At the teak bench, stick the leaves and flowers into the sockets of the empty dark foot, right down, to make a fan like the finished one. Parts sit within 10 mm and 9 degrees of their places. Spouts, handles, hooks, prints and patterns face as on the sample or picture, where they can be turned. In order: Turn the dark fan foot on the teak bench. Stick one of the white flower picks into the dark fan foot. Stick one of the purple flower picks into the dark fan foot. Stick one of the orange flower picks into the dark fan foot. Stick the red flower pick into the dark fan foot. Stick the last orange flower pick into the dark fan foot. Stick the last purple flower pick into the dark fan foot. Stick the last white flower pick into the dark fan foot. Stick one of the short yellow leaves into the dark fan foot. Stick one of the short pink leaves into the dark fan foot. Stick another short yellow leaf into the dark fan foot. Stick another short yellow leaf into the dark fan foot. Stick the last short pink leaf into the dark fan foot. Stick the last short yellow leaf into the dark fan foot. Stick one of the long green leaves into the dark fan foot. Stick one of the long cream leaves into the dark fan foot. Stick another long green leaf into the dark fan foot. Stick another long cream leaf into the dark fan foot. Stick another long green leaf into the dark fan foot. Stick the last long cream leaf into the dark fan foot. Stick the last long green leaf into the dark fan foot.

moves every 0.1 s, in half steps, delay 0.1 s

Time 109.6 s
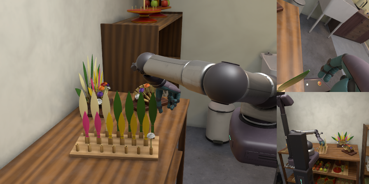C521 R523613492500600501577499563039t514520624i524573625m506573625r490540566l479539560e549553396

R429540404
R445538426
R465534451
R483524476
hold
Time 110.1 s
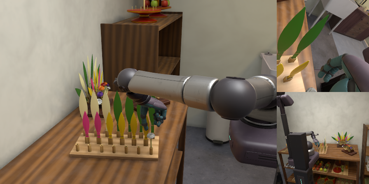C521 R509621473500600501577499563039t514520624i524573625m506573625r490540566l479539560e552560391

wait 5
R502500503
hold
hold
hold
R502512503
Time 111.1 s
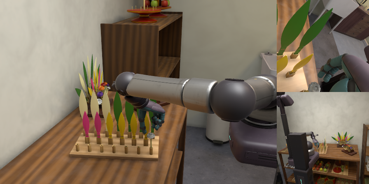C521 R508623472500600500577500563039t514520624i524573625m506573625r490540566l479539560e552561391

R502526503
R502534503
R503532500
R503520500
hold
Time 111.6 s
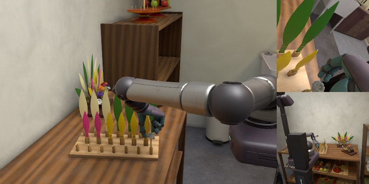C521 R508627472500600500577500564039t514520624i524573625m506573625r490540566l479539560e551563391

hold
hold
Rt501506500i497495500m498493500
Rt501511501i499495501m497493500
Rt501512500i499495500m498493499
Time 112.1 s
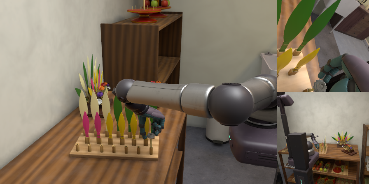C521 R508629472500600500577500563032t515523624i522571625m505570626r490540566l479539560e551563391

Rt501512500i500494500m499492498
Rt502514498i500493499m499491497
Rt501517497m500491497
Rt501520495i500492499m501491497
Rt500521494i499492499
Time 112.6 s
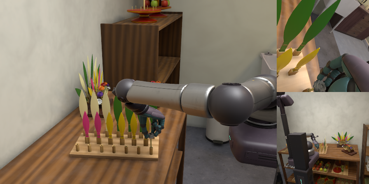C521 R508629472500600500577500564019t517532626i523567626m502565625r490540566l479539560e551563391

Rt499521494
Rt498521493
Rt497521493
hold
hold
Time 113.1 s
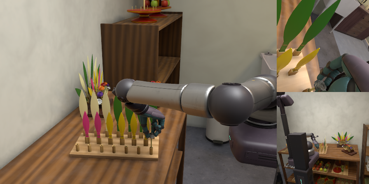C521 R508629472500600500577500563016t514536625i522568627m503566626r490540566l479539560e551563391

R503486500
R503470500
R503446500e509480499
R502432503
R509434516
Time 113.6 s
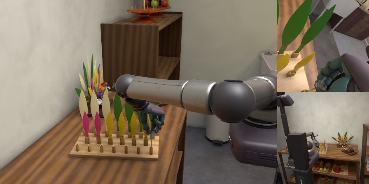C521 R508622472500600500577500563015t513537625i522567627m503567626r490540566l479539560e552560391

R519448533498498501500
R535464563497496507500
R551478589495494511500
R565486608496490518500e492460523
R575494616496486522500e490454531
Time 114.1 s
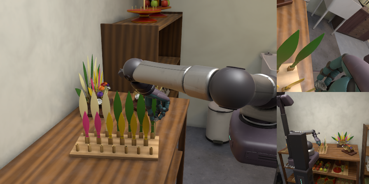C521 R514614483496600498576504565015t513537625i522567627m503567626r490540566l479539560e552554394

R580498619496482525500e489442540
R582500621495482528500e485426558
R578500623494482529500e479414581
R575502626494482529500
R569504628494482529500
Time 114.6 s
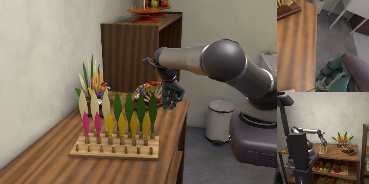C521 R528614507478597492565521573015t513537625i522567627m503567626r490540566l479539560e548541404

R564506631495480531500
R558506633495480531500
R555508635495482531500e520400697
R549506634497482530500e522428696
R545506635497482530500e524454692
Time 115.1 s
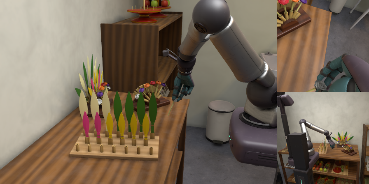C521 R540616534460590482548537579015t513537625i522567627m503567626r490540566l479539560e547518438

R539506634497482530500
R535508635494482529500
R532510637494482529500
R528512639495482531500e523540673
R525514642495482531500e524556667
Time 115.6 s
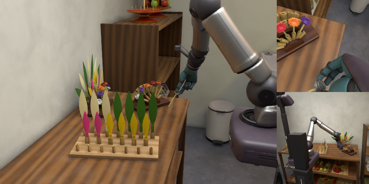C521 R547617564445578471527549583015t513537625i522567627m503567626r490540566l479539560e553514484

R522514641495482531500e530570663
R521516643493482532500e542578659
R520516641493482532500e553588654
R517518640494482529500e564598644
R513516638494484526500e570606632
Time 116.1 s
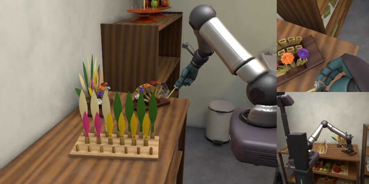C521 R551620590435565461507556583015t513537625i522567627m503567626r490540566l479540560e559527510

R509514626495488521500e567604612
R503512611496492515500e561598589
R495512580498496511500
R487512551
R487508524
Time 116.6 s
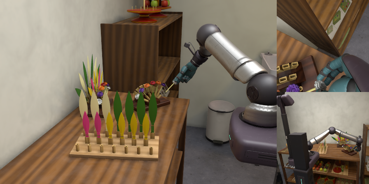C521 R552623614431556454493559581015t513537625i522567627m503567626r490540566l479540560e572547533

hold
hold
hold
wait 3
R499498496
hold
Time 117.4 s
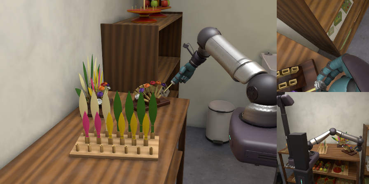C521 R550624616430555454493558581015t513537625i522567627m503567626r490540566l479539560e574550535

R501498494
hold
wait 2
R495502496
R488504494
R480510490499498498500
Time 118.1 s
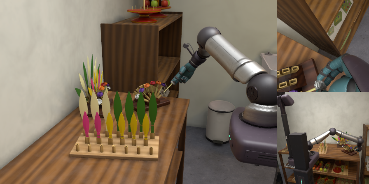C521 R550624616430555454493558581015t513537625i522567627m503567626r490540566l479539560e573550534

R478512486
R478516484
R480516482
R476518480
R472520478
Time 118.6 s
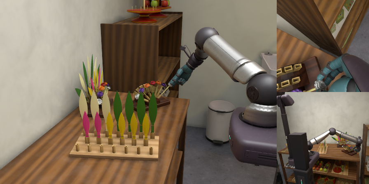C521 R546627613431555453493559580015t513537625i522567627m503567626r490540566l479539560e571550533

R471520477
R472520478
R478514484
hold
hold
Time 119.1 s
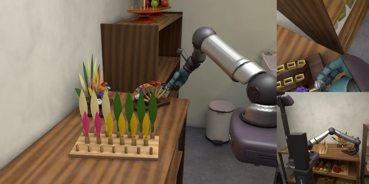C521 R541630610431556454493559581015t513537625i522567627m503567626r490540566l479539560e567550532

hold
hold
R500496497t500505498i500496499m501495498
R506492501t500499500i500499500m500499500
R516482506t500498500i500502500m500502500
R524468510t500497500i499505500m499504500
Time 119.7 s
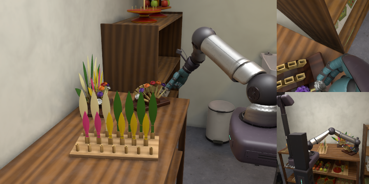C521 R540630610431556453493559580018t513534625i523568627m503567626r490540566l479539560e567550532

R522448497502500499500t501487499i499509499m500510499e502474489
R508432477503500498500t501485499i501508499m502511500e485452469
R482420447505500494500t501489499i501502499m503505500
R463414424509498491500t501496500m503497500
R446414408511498485500i501498500
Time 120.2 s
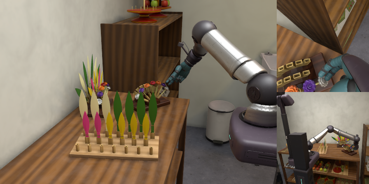C521 R542619606432558455494557582042t514520624i523576626m505578626r490540566l479539560e566543528

R439416401514498482500
R437418398515498480500e449414370
R437418398515496480500i500499500e455424365
R436420396515496480500
R434422397516496478500
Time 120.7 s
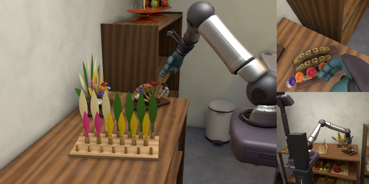C521 R529602587441570460500549587039t515520625i524574626m506574625r490540566l479539560e555523503

R433426396516498478500
R432430394515498477500e490458362
R429436391515498480500e494470364
R428442389515496480500e495482369
R426448386515496480500
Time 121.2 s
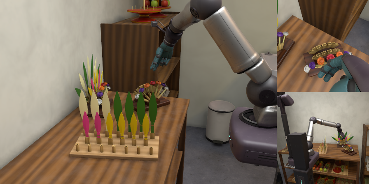C521 R514587563455584469506537593039t515520625i524574626m506574625r490540566l479539560e552511468

R426454386516496478500
R423462383515496477500
R423470383516498478500e485524383
R422480381515498480500e480536386
R422488381515498480500
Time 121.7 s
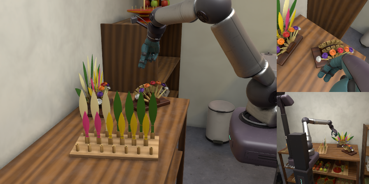C521 R500580542468592478509526596039t515520625i524574626m506574625r490540566l479539560e551512448

R421496379515496480500
R422504381516496478500
R423514383515496477500
R425522384514498478500e473572424
R426534386515498480500
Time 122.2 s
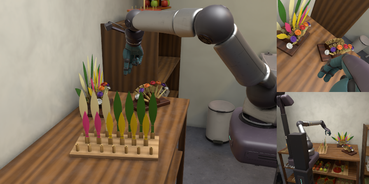C521 R484581517483598488510514599039t515520625i524574626m506574625r490540566l479539560e547522427

R429548391515498480500
R436566401513498481500
R444584415512498482500
R458596434508498487500
R473600455506498491500e479570474
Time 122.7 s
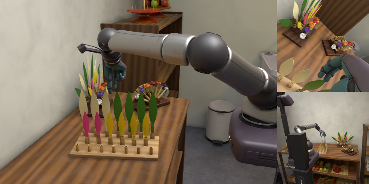C521 R469596495499600499510501599039t515520625i524574626m506574625r490540566l479539560e540542413

R487584475
R495564489
R499536498
hold
hold
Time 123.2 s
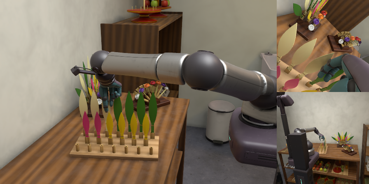C521 R467608492501600500510500600039t515520625i524574626m506574625r490540566l479539560e538549411

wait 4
R505498504
hold
hold
hold
R501498502
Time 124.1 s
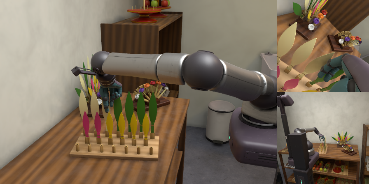C521 R467608492501600500509500600039t515520625i524574626m506574625r490540566l479539560e538549411

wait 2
R504520502501500502500t500506500i500494500m500495500
R506542501
R506564501t500506500i500493500m500495500
R503572500t500502500i500498500
R504566502t501507498i500495499m500496499l500500499
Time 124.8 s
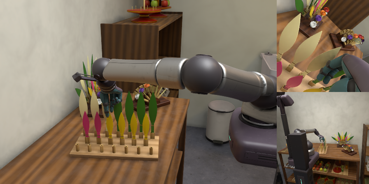C521 R468616492500600501509500600026t515526625i524566626m506568625r490540566l479539560e538551410

R504552502t500503500i500498500m500497500l500499500
R504530502t501507499i500495499m500497499r500500499l500500499
Rt500498500i500501500m501500500r500500501l500500501
Rt500498500m501500500
Rm500500501r500500501
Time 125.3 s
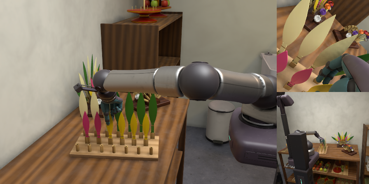C521 R468624492500600501509499600018t515531624i524563625m506565625r490540566l478539560e536555410

hold
hold
Rt501511499i498493499m498491497
Rt501512499i498491498m498490496
Rt501513499i498491498m499490496
Rt501510498i499491497m500491496
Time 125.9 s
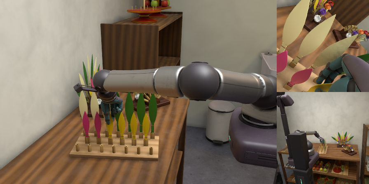C521 R468624492500600501509499600003t516539623i522557624m504556622r490540567l478539560e536556410

Rt501510497i499491497m500492496
Rt502515495i499490496m500491495
Rt502520492i499490495m501491494
Rm501491494
hold
hold
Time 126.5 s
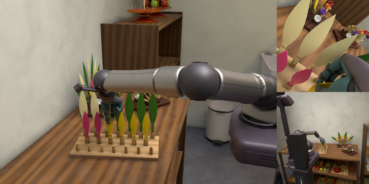C521 R468624492500600501509499600000t517541624i521554623m505553621r490540567l478539560e536555410

R503482500e500502497
R503464500
R503434500
R501410502
R501382502500498497500
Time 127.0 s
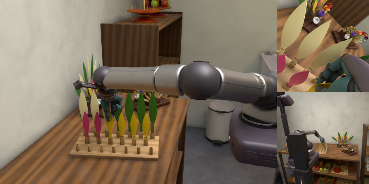C521 R468620492500600501509500600000t516541624i521554623m504553621r490540567l478539560e537554409

R500366503501494494500
R500358507502488489500e511444526
R500354510501482484500e507446534
R506356518502478479500
R516358526504476478500
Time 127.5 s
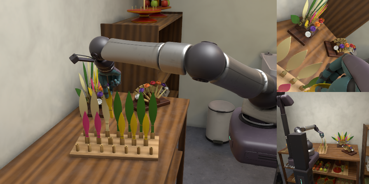C521 R467590493506600502502498600000t517541624i521554623m504552620r490540567l478539560e540540415

R534374537503474476500
R552392552503474476500
R572426569503474476500
R583460586503474476500e526458516
R580494602504472475500e514470520
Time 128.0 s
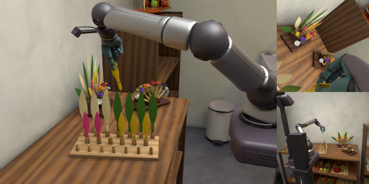C521 R477567503523597507483497599000t517541624i521554623m504552620r490540567l478539560e545529422

R567516614504472475500e497482534
R541532626504472475500e477494553
R518542632504472475500e460506571
R494550632504474475500e446520583
R477556630504474478500e439534590
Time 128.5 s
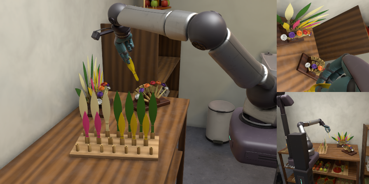C521 R487572528538591515464500593000t517541624i521554623m504552620r490540567l478539560e540527433

R462560626504474478500
R455562623504474478500
R451566621504474478500
R454570619504474478500
R463578617503474480500
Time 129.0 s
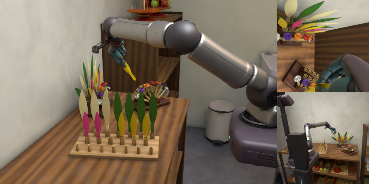C521 R480583551549584524449505586000t517541624i521554623m504552620r490540567l478539560e530536450

R475582613502476482500
R491586605502482486500
R508584590503486490500
R518570566502492496500
R523550543
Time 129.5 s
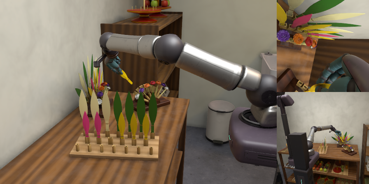C521 R476599574555576533438511578000t517541624i521554623m504552620r490540567l478539560e524548470

R517528520500498500500
hold
hold
R503500500
hold
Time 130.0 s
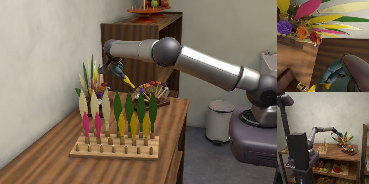C521 R478606580555576535436512576000t517541624i521554623m504552620r490540567l478539560e523551473

hold
R509508506494504499500
R518518512492508499500
R528532519489508498500
R533538523
R531536520
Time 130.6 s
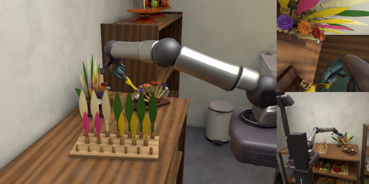C521 R482610582557577529439516578000t517541624i521554623m504552620r490540567l478539560e523552477

R526530516500502500500
R525530514500502500500
R526530516e496516505
R527532517e496516505
R529532516
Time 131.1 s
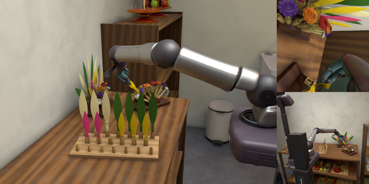C521 R486616585558577528440516578000t517541624i521554623m504552620r490540567l478539560e523553478

R522522514
hold
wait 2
R504500499t500510497i500496499m501497499
R500494497t500501500i500499500m500499500
R490480490t500498500i500502500m499502500
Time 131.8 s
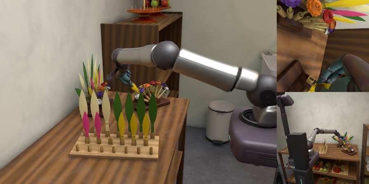C521 R488619586558577528440516578000t517540624i522555623m504552620r490540567l478539560e523555479

R479464481t500496500i500504500m499504500
R460442465499504506500t499491500i500508501m500509502
R446426448500510510500t498490500i501509502m501509504
R441418431500518517500t498493500i502504502m502506504
R439416418501524522500i502501501m502503502
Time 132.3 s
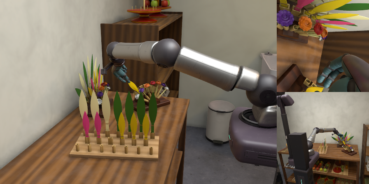C521 R480608579555579525443514581019t516529624i523564625m504562624r490540567l478539560e523552476

R444420405499528526500i501500500m502502501
R447426395499530526500
R453438386497530527500i500501500e501482440
R458446380498530528500
R465456375498530528500
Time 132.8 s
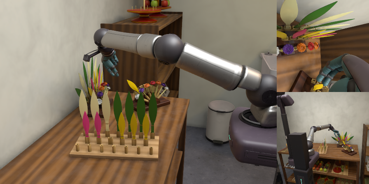C521 R469595559545588515458506590021t515529624i524564625m506564625r490540567l478539560e524547467

R471460371498530528500
R476468370498532528500
R479476367498532528500
R482484365498532528500
R482490365498530528500e519496410
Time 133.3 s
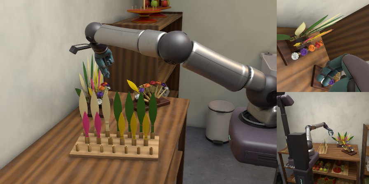C521 R462588532528596506478500598021t515529624i524564625m506564625r490540567l478539560e526542449

R484502364497530527500e519504410
R483514367499530526500
R486538374499530526500
R487558386499528526500
R492578413498524521500
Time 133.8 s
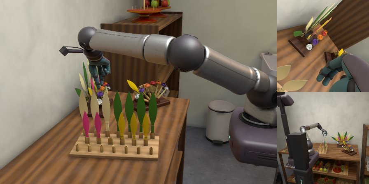C521 R457592504509600501500499600021t515529624i524564625m506564625r490540567l478539560e531542430

R496588439499518516500
R500580468
R500562486
R502536496500502503500
hold
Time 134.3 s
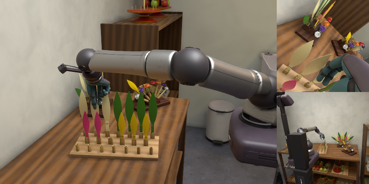C521 R456607493500600501510499600021t515529624i524564625m506564625r490540567l478539560e532549420

hold
hold
hold
R500520500500498500500
R500542500e492526496
R500564500499498498500e490540493
